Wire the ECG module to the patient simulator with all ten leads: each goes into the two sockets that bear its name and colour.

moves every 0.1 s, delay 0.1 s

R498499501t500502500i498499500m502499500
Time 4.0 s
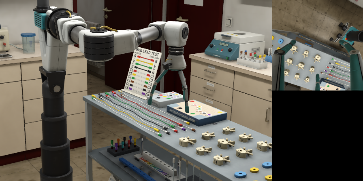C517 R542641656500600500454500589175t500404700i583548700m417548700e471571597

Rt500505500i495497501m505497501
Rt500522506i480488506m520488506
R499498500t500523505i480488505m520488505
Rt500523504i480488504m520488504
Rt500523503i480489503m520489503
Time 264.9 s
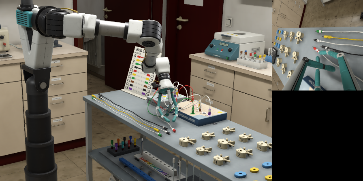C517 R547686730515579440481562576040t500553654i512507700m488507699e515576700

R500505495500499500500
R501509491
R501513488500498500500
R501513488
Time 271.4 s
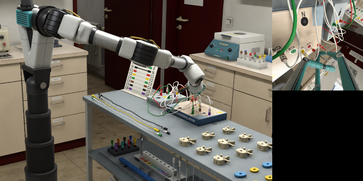C517 R583673790515559580510419558034t500553654i508505698m494504698e509593676

R498504500
R498504500
R498504501
R498503501
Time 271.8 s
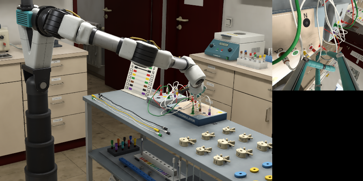C517 R583676790514560579511420559034t500553654i508505698m494504698e509594677

hold
hold
hold
R498503499
R498506498
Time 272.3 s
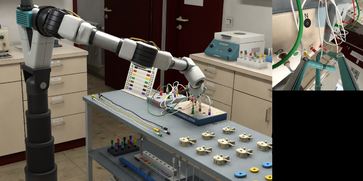C517 R583677790514560579511420559035t500553654i508506698m494505698e509595678

R497509497
R497511497
R497513497
R497514497
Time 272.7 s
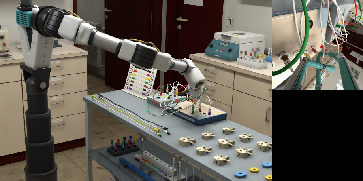C517 R583678789514559579511419558037t500553654i508509698m494508698e509596678

R497515497
R497516497
R497515497i491490496m508490496
Ri491489497m508490497
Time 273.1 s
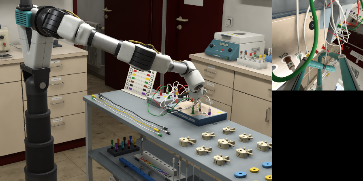C517 R584680788515558580511419557044t500553654i508515699m495514699e508599678

R496512498i493490497
R496510498
R498503501i492492498e502497503
R498497503
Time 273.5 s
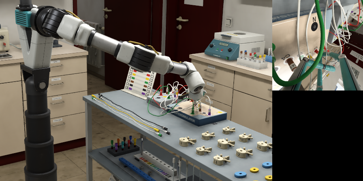C517 R583681788515558580511419557044t500553654i508515699m495514699e508599678

R498492506
R498489507
R498490505
hold
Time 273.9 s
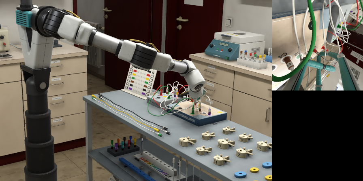C517 R583679789514560579511420559035t500553654i508507699m495506698e509596678

Ri493499498m509500497
Ri493498498m509501497
Ri493497498m510500497
Ri503502500m493504500
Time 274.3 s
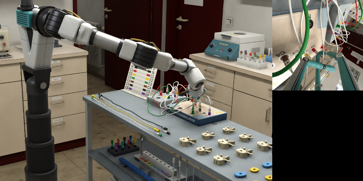C517 R583679790514560579511420559032t500553654i508504699m496503697e509596678

Ri504504500m493504499
Ri505507500m494504499
Ri502504500m495503500
Ri500499500m498501502
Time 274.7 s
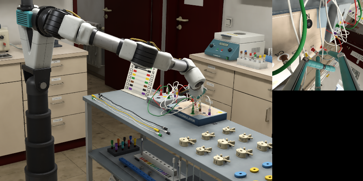C517 R583678790514560579511420559040t500553654i512508699m490507696e509595678

Ri499497501m499500503
Rm501499502
hold
Rm501499500
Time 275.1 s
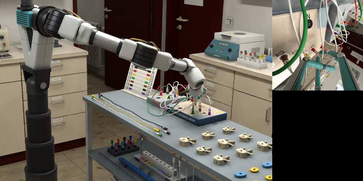C517 R583678790514560579511420559041t500553654i512507700m489507699e509595678

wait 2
R497484496499501500500
R496468492498503501500
R492448489496507501500e502458471
R485441489494510503500e502449471
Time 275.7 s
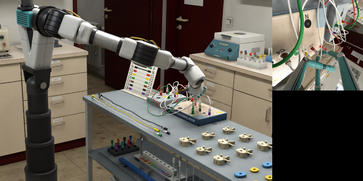C517 R583672788515561578513421560040t500553654i512507700m489507699e509588672

R478452497494513506500
R471471506494514509500
R467486513494515510500e499490495
R462491518492519511500e500501501
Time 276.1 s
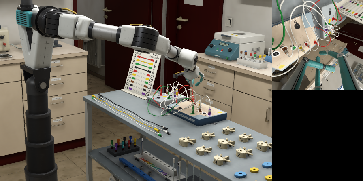C517 R576658787522568570528427563040t500553654i512507700m489507699e509575666

R455493523491523514500
R449494527490526515500
R448495529490528516500
R448496530490528516500
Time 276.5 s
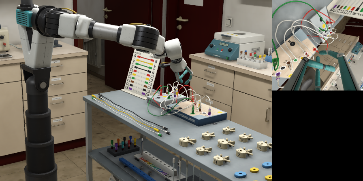C517 R564657793526578557552439560040t500553654i512507700m489507699e510577669

R448495530490528517500e511496548
R448496529489528517500e510492554
R448496529489527517500
R448497528488527517500
